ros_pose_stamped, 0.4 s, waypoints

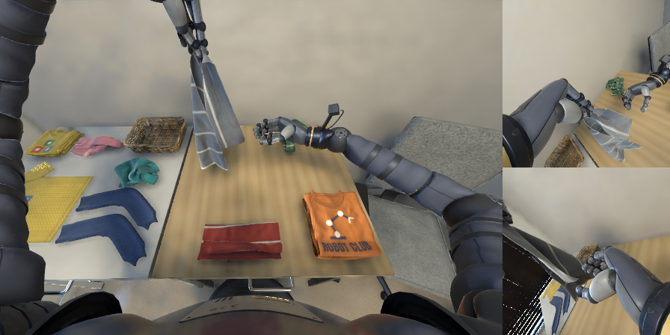R 528 -29 1047, -32 93 -15, 95 33 0, 36, tips 15 21 124, 21 73 125, 4 72 125, -13 73 122, -27 75 109. L 539 106 1272, 7 -21 -97, -86 48 -17, 0, tips 13 -43 125, 22 -50 126, 4 -51 126, -13 -47 122, -28 -49 110. Base. Head 0 52. Camera 126 0 1406, 61 0 -79, 0 -100 0
right_pose: {position: {x: 0.5283, y: -0.0285, z: 1.0467}, orientation: {x: -0.442, y: -0.617, z: -0.376, w: 0.531}}
right_gripper: {position: 0.0362}
right_thumb: {thumb_x: 0.0148, thumb_y: 0.0213, thumb_z: 0.1240}
right_index: {index_x: 0.0210, index_y: 0.0726, index_z: 0.1253}
right_middle: {middle_x: 0.0042, middle_y: 0.0724, middle_z: 0.1252}
right_ring: {ring_x: -0.0126, ring_y: 0.0733, ring_z: 0.1217}
right_little: {little_x: -0.0273, little_y: 0.0749, little_z: 0.1094}
left_pose: {position: {x: 0.5394, y: 0.1064, z: 1.2719}, orientation: {x: 0.498, y: -0.860, z: 0.110, w: 0.020}}
left_gripper: {position: 0.0000}
left_thumb: {thumb_x: 0.0129, thumb_y: -0.0429, thumb_z: 0.1249}
left_index: {index_x: 0.0216, index_y: -0.0501, index_z: 0.1256}
left_middle: {middle_x: 0.0037, middle_y: -0.0507, middle_z: 0.1257}
left_ring: {ring_x: -0.0126, ring_y: -0.0467, ring_z: 0.1221}
left_little: {little_x: -0.0278, little_y: -0.0489, little_z: 0.1097}
base: {forward: 0.0000, left: 0.0000, turn_left: 0.000}
head: {pan: 0.001, tilt: 0.909}

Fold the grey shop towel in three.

right_pose: {position: {x: 0.5247, y: 0.0143, z: 1.0463}, orientation: {x: -0.442, y: -0.600, z: -0.396, w: 0.536}}
right_thumb: {thumb_x: 0.0149, thumb_y: 0.0210, thumb_z: 0.1240}
right_index: {index_x: 0.0209, index_y: 0.0728, index_z: 0.1253}
right_ring: {ring_x: -0.0126, ring_y: 0.0729, ring_z: 0.1216}
left_pose: {position: {x: 0.5389, y: 0.1062, z: 1.2730}, orientation: {x: 0.499, y: -0.859, z: 0.113, w: 0.017}}
left_thumb: {thumb_x: 0.0168, thumb_y: -0.0653, thumb_z: 0.1159}
left_index: {index_x: 0.0196, index_y: -0.0370, index_z: 0.1201}
left_middle: {middle_x: 0.0044, middle_y: -0.0440, middle_z: 0.1223}
left_ring: {ring_x: -0.0126, ring_y: -0.0476, ring_z: 0.1221}
left_little: {little_x: -0.0277, little_y: -0.0489, little_z: 0.1097}
base: {forward: 0.0011, left: 0.0000, turn_left: 0.000}
head: {pan: -0.001, tilt: 0.908}
